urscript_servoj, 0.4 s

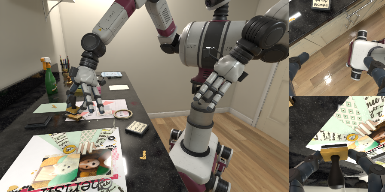R joints 134 -1 -18 95 -114 22 23, 649 -337 108, 47 3 -88, -1 100 3, 41, tips 0 -33 147, 23 103 128, 0 25 149, -23 104 128. L joints 147 23 34 128 -26 -21 46, 406 43 169, 6 -48 -87, -99 -11 0, 96, tips 0 58 145, 23 -100 131, 0 -57 146, -23 -100 131. Torso joints 247. Camera 926 113 341, -80 -48 -36, -53 85 4
servoj([2.3344, -0.0209, -0.3218, 1.6571, -1.9974, 0.3832, 0.4050]) # right
rq_move(172) # right
set_thumb([0.000, -0.033, 0.147]) # right
set_index([0.023, 0.103, 0.128]) # right
set_middle([0.000, 0.025, 0.149]) # right
set_ring([-0.023, 0.104, 0.128]) # right
servoj([2.5730, 0.4003, 0.5890, 2.2255, -0.4609, -0.3592, 0.7998]) # left
rq_move(60) # left
set_thumb([0.000, 0.058, 0.145]) # left
set_index([0.023, -0.100, 0.131]) # left
set_middle([0.000, -0.057, 0.146]) # left
set_ring([-0.023, -0.100, 0.131]) # left
set_torso([0.247])

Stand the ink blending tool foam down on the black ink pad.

servoj([2.1821, -0.0128, -0.5354, 1.4587, -1.9981, 0.4820, 0.6824]) # right
rq_move(202) # right
set_thumb([0.000, -0.028, 0.146]) # right
set_index([0.023, 0.103, 0.129]) # right
set_middle([0.000, 0.018, 0.147]) # right
servoj([2.5746, 0.4018, 0.5901, 2.2246, -0.4600, -0.3626, 0.7995]) # left
set_index([0.023, -0.103, 0.129]) # left
set_middle([0.000, -0.056, 0.147]) # left
set_ring([-0.023, -0.102, 0.129]) # left
